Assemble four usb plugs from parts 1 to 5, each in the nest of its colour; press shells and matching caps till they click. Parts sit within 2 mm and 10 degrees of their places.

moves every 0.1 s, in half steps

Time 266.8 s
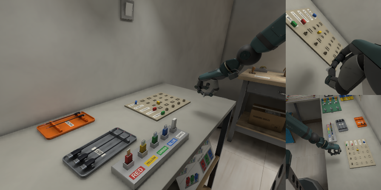C520 R572560421500599514427490567000t518536606i519552608m507544564e638451348

B517500500
B526500500
B534500499
B541500498
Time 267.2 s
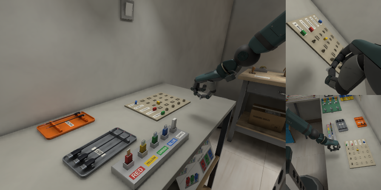C520 R564560412500599514427490567000t518536606i519552608m507544564e631451341

B548500498
B554500499
B560500499
B564500498
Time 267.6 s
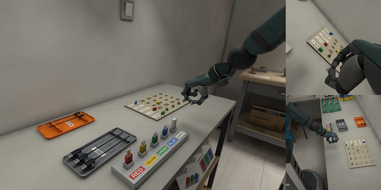C520 R549560394500599514427490568000t518536606i519552608m507544564e616451323

B568500498
B570500498
B570500498
B570500498
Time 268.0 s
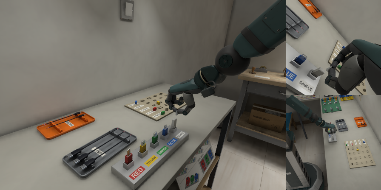C520 R530560371500599514427490568000t518536606i519552608m507544564e597451300

B569500499
B567500499
B564500499
B559500498
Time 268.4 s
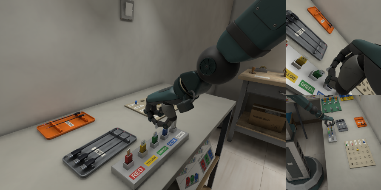C520 R511560350500599514428490568000t518536606i519552608m507544564e578451278

B553500498
B547500499
B540500499
B532500499
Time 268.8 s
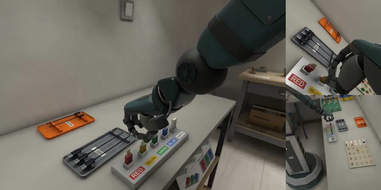C520 R499560335500599514428490569000t518536606i519552608m507544564e565451263

B524500499
B515500500
B507500500
hold
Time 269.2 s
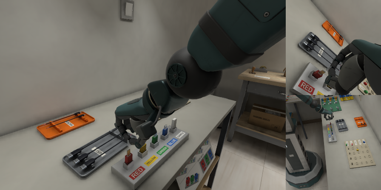C520 R496560331500599514428490569000t518536606i519552608m507544564e560451257

hold
hold
hold
R497506501
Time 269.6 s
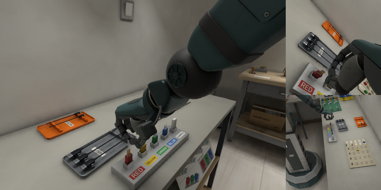C520 R496561331500599514428490569000t518536606i519552608m507544564e560451257

R496510501501500503500
R496510501
R498508499
R498506499
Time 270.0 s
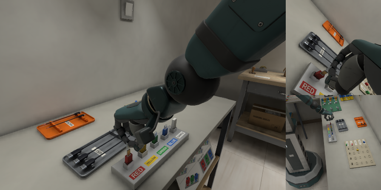C520 R495563332499599515428489569000t518536606i519552608m507544564e559451259

hold
R500500500
R502500501
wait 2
R500502500497500497500
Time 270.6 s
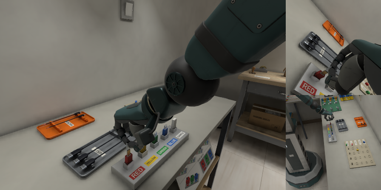C520 R495563332499599515428489569000t518536606i519552608m507544564e558451259

R500504500492500493500
R499506502
R499506504
R499506502
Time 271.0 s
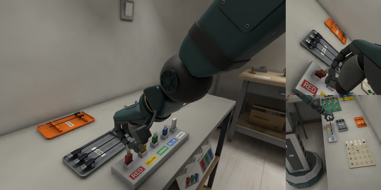C520 R495564332502599511428494569000t518536606i519552608m507544564e557452260

R500508500
R501506498
hold
hold
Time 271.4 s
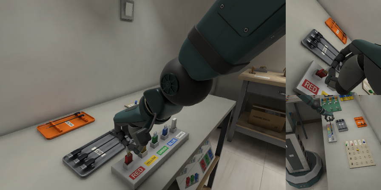C520 R495565332502599511428494569000t518536606i519552608m507544564e557452261

hold
R500504500
R503508499
R503512499
